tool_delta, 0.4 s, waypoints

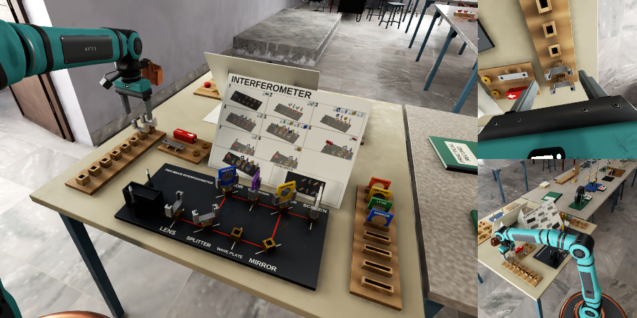R -326 465 849, 0 100 0, -92 0 40, 80. Base. Camera 580, 2 61 79, 100 -3 0

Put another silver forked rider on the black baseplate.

R499502556500500500500 B500500500
